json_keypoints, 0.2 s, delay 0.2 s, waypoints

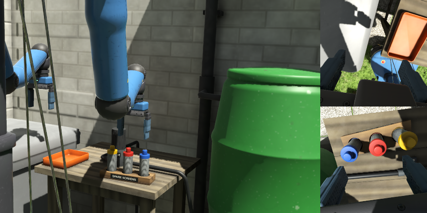R 496 -119 972, 0 0 -100, 0 100 0, 94. L 547 337 1030, 0 0 -100, 0 -100 0, 94. Base. Camera -753 -678 1297, 93 34 -16, 35 -94 4
{"right": {"points": [495.8, -118.6, 1091.7, 495.7, -175.7, 971.8, 495.7, -61.7, 971.6]}, "left": {"points": [547.1, 336.7, 1149.8, 547.0, 279.6, 1029.8, 547.0, 393.6, 1029.7]}, "base": [0.0, 0.0, 0.000]}

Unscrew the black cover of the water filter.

{"right": {"points": [495.3, -119.4, 1091.8, 495.3, -176.4, 971.8, 495.3, -62.4, 971.8]}, "left": {"points": [546.6, 335.9, 1150.3, 546.6, 278.9, 1030.3, 546.6, 392.9, 1030.3]}, "base": [32.9, 10.3, 0.013]}
